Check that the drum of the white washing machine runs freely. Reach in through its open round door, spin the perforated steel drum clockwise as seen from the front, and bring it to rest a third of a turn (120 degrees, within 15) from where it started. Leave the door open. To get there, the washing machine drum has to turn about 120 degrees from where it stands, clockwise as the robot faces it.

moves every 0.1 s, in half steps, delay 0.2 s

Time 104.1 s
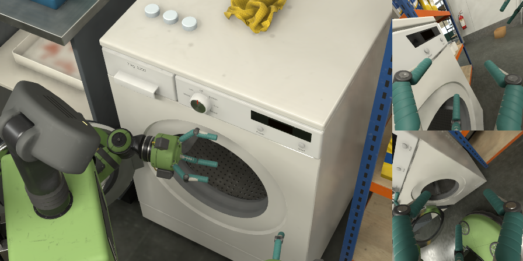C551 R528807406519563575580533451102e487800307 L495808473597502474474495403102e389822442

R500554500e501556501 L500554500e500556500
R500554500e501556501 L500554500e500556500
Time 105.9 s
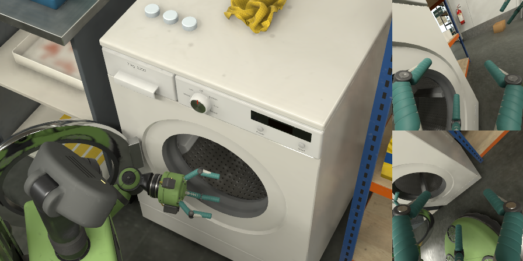C551 R528847406519564575580533451102e487839307 L495848473597502474474495403102e389861442

R500534500e507542501 L500534500e500548503
R500522500e504528501 L501522501e501532501
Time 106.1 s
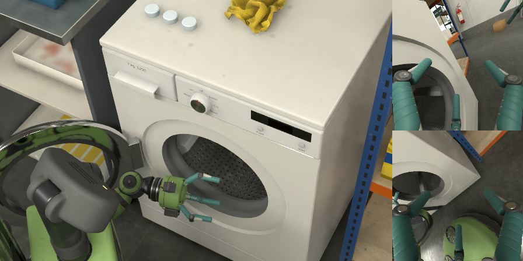C551 R528851406519563575580533451102e487844307 L495852473597502474474495403102e389865442

Le500516500
hold
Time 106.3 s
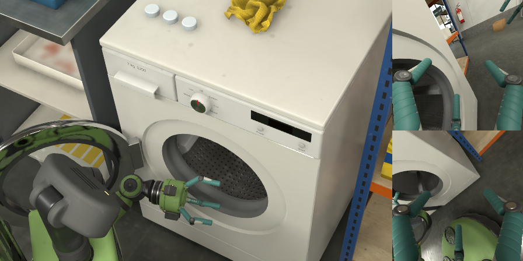C551 R528854406519563575580533451102e488848307 L495855473597502474474495403102e389870442

L500504500
hold
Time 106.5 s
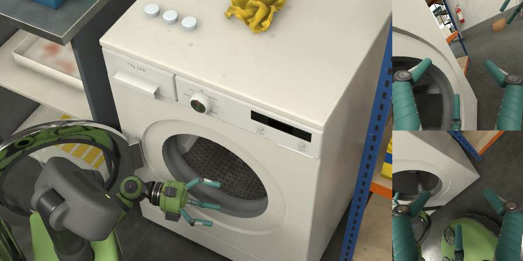C551 R528855406519563575580533451102e488849307 L495856473597502474474495403102e389872442

hold
L507506513493496499500
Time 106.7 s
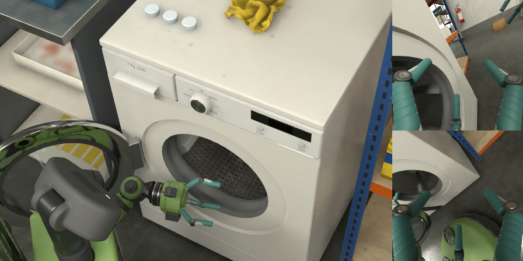C551 R528855406519563575580533451102e488849307 L495856473597502474474495403102e389872442

L515512525484490499500
L526520545472484498500
L535526556463482498500
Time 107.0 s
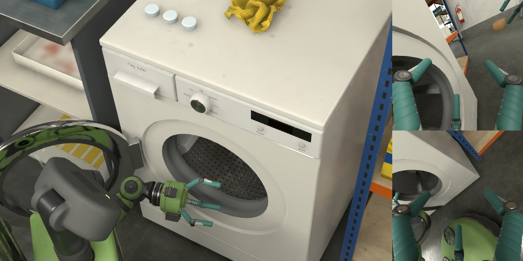C551 R528855406519563575580533451102e488849307 L495857473597502474475495403102e389872442

L539530566456480497500
L541532570455478495500
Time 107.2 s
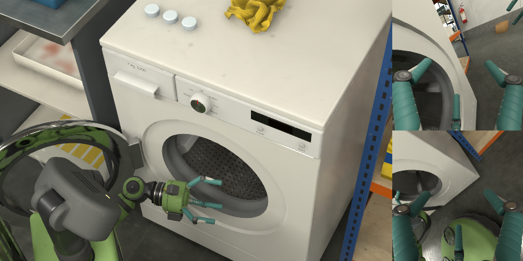C551 R528855406519563575580533451102e488849307 L497858476598500478478489403102e391872442

L538532570453476494500
L538530570453476494500
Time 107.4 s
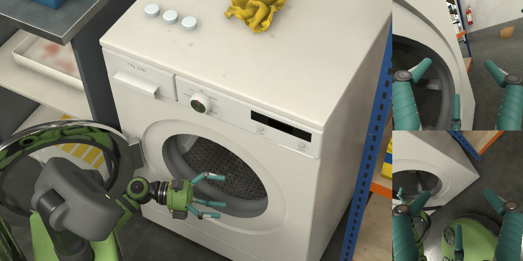C551 R528855406519563575580533451102e488849307 L500860481599497483483478404102e395874442

L535528570453476491500
L535526570455478490500
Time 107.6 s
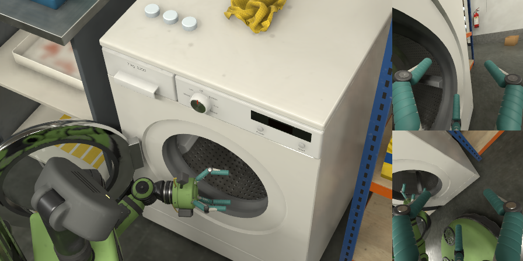C551 R528855406519564575580533451102e488849307 L503862486599494490488467407102e399875442

L532524570453478488500
L534520569454478487500
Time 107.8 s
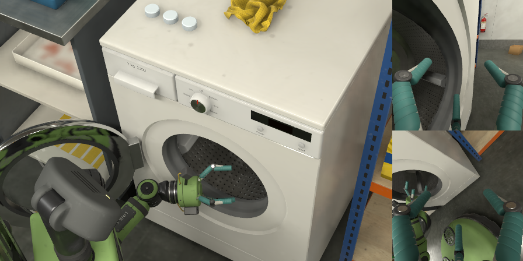C551 R528856406519563575580533451102e488849307 L506865492600491497493455411102e403876441

L534516572454478484500
L535510573456480482500
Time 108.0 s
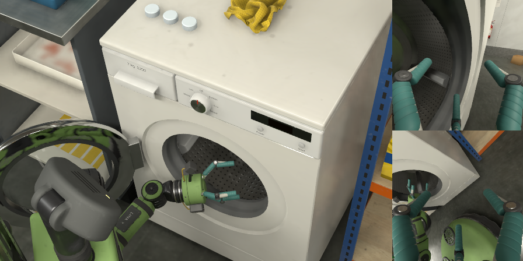C551 R528856406519564575580533451102e488849307 L509866497599487504496444417102e407877442

L537502574456480480500e568504507
L538494576457482478500e571502510
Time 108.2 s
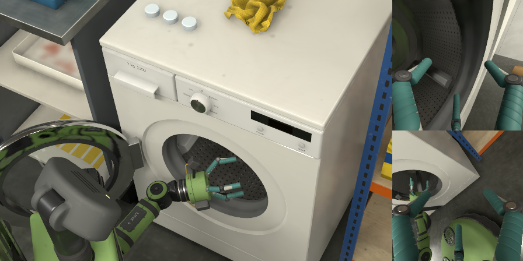C551 R528856406519563575580533451102e488849307 L511868503598485512499434425102e412877442

L538488576457482475500
L538482576460484472500
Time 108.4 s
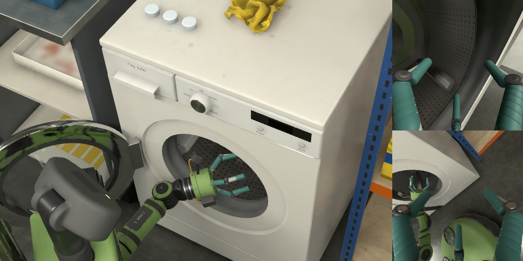C551 R528856406519564575580533451102e488849307 L514868509596481518498426433102e417878443

L537474577460486470500
L535468576463488467500
